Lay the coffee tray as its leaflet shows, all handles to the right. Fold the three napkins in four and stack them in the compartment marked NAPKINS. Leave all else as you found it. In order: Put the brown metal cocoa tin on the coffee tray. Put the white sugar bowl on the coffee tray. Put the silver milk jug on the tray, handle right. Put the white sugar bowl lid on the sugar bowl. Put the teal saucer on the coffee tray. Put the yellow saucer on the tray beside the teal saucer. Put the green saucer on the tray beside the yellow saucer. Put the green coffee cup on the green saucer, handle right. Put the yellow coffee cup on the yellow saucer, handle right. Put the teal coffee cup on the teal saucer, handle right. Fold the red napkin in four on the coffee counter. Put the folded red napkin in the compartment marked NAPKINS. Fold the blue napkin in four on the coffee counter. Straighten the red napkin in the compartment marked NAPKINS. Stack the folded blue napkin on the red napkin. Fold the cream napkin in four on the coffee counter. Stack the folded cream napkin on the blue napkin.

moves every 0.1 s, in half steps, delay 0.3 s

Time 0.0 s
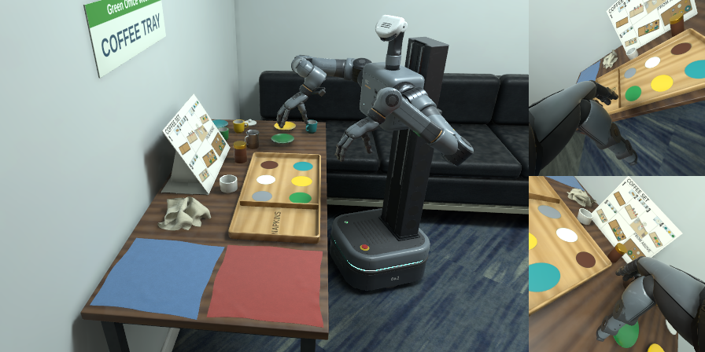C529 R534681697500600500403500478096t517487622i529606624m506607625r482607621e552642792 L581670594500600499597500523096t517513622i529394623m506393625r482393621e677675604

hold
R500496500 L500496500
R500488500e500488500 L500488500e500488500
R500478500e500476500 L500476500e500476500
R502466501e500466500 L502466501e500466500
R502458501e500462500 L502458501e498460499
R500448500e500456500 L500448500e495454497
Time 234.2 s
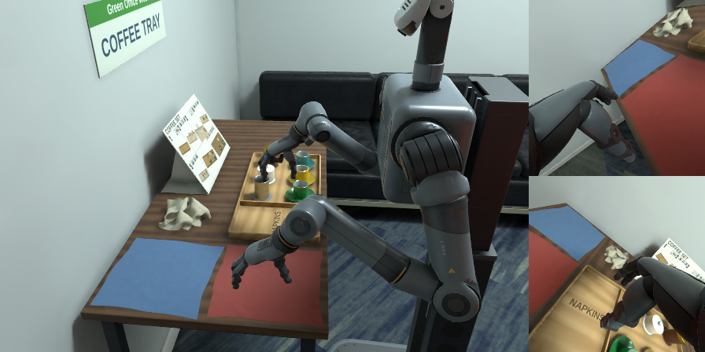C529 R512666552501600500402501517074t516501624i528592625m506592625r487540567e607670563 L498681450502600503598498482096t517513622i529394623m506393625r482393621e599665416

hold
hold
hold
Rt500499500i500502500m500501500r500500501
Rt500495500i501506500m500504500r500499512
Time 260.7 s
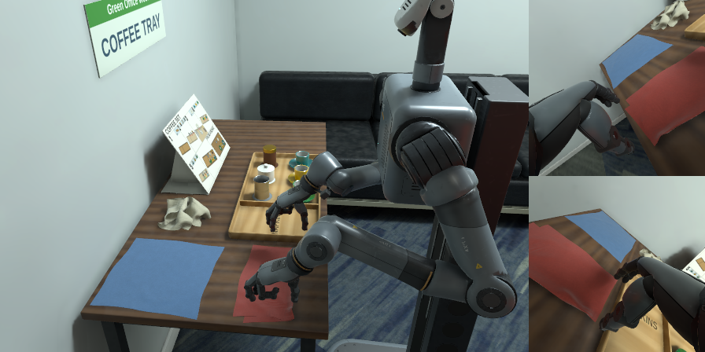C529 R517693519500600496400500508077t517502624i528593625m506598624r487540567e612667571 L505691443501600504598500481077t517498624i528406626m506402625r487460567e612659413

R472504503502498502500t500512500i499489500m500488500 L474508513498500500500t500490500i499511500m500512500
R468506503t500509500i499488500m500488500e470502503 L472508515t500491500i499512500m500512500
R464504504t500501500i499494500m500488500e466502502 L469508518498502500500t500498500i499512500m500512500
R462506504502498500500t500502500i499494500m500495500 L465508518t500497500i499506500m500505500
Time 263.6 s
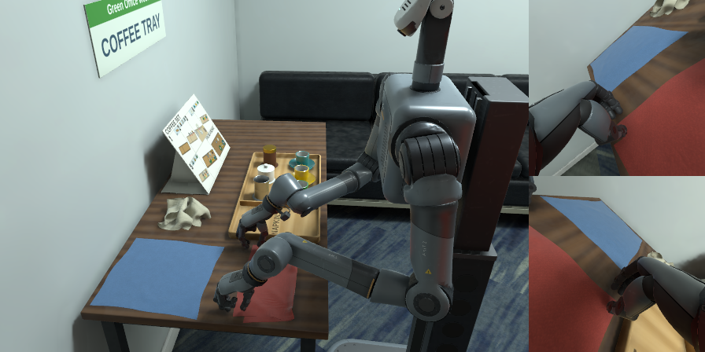C529 R490711521500600500400500505023t517527624i525566625m506567625r487540567e591669568 L480711455500600501598500478022t517472623i525434624m506434625r487460567e587668420

R502506500 L500506500
R500504500 L500506500
R500504500 L500506500
R500504500 L500504500
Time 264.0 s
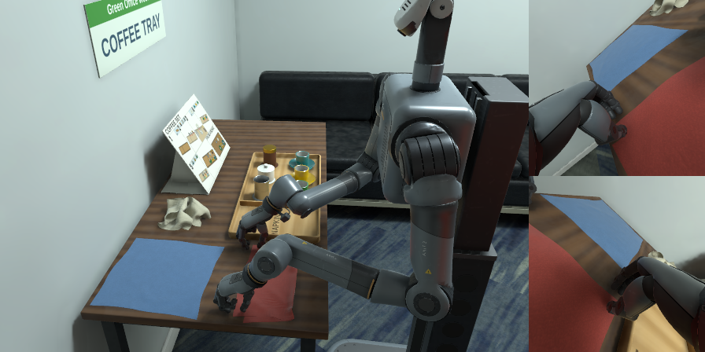C529 R490712521500600500400500505023t517527624i525566625m506567625r487540567e591669568 L480713455500600501598500478022t517472623i525434624m506434625r487460567e587668420

R500504500 L500504500
hold
hold
Rt500505500i500495500m500494500 Lt500496500i500504500m500505500
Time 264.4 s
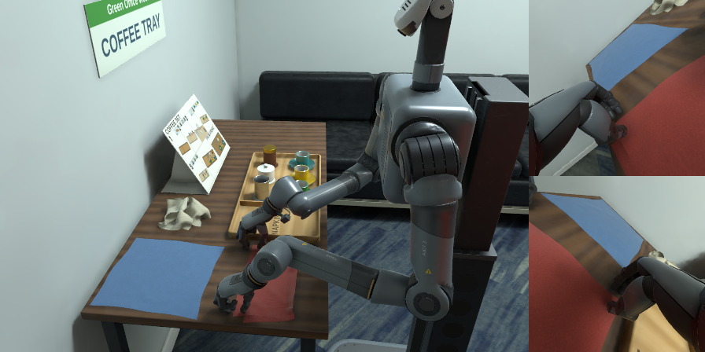C529 R490713521500600500400500505022t517527624i525566625m506567625r487540567e591669568 L480714455500600501598500478022t517472623i525434624m506434625r487460567e587668420

hold
Rt500506500i500495500m500494500 Li500504500m500505500
Rt500505500i500495500m500494500 L500504500t500496500i500505500m500505500
Rt500505500i500495500m500494500 Lm500505500
Rt500505500i499495500m500494500 Lt500496500i500505500m500505500
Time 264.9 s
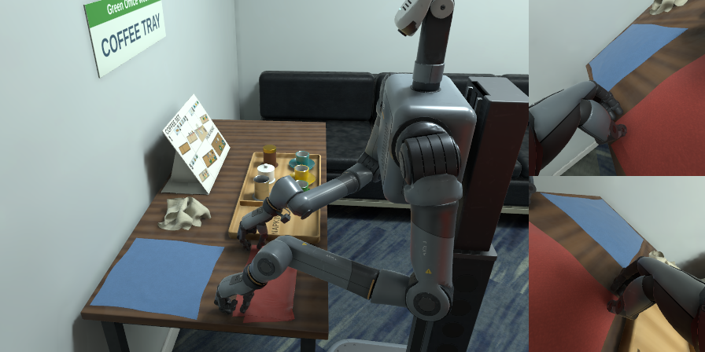C529 R490713521500600500400500505016t517530624i525563625m506562625r487540567e591669568 L480714455500600501598500478017t517470623i525437625m506438625r487460567e587668420

Rt500506500i499494500m500494500 Lt500496500i500505500m500505500
R500506500t500506500i499494500m500493500 Lt500496500i500505500m500505500
Rt500507500i499494500m500493499 L500506500t500496500i500505500m500506500
R500506502t501503499i499493499 Lt500495500i499506500m500506500
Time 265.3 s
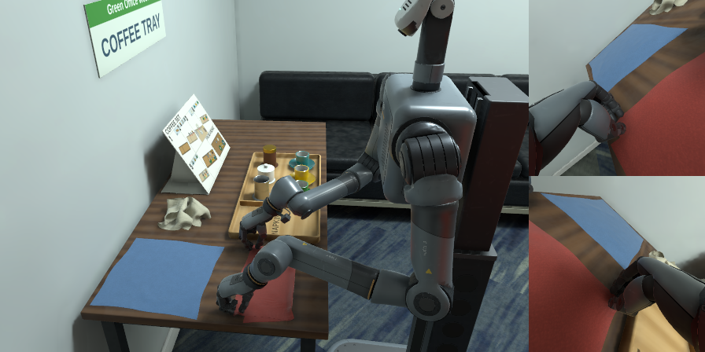C529 R490713521500600500400500505005t516535624i524557625m506556625r487540567e591669568 L480714455500600501598500478008t517467623i525442625m506443625r487460567e587668420

Rt501508497m500496498r500500499 Lt500494500i499506500
Rt502512496i500494498m500495497r500500497 Lt500494500i500506499
Rt502515496i500495498m500494497 Lt500493499m500502499
Rr500500497 Lt501494498i500502499m500503498
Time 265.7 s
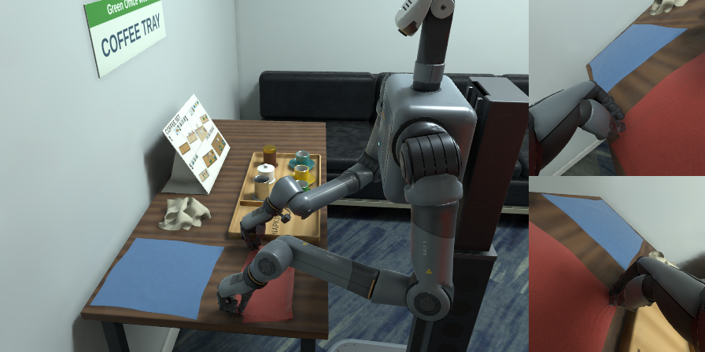C529 R491713521499600500400499505000t516539625i524551625m506549625r487540567e591669568 L480713455500600501598500478000t516464624i524447625m506450625r487460567e587668420

Rr500500497 Lt501490497i500504499m500505498r500500498
R498506500i500494498r500500497 Lt502488496i499506498m500506497r500500497
Rr500500497 Lr500500497
Rr500500497 Lr500500497
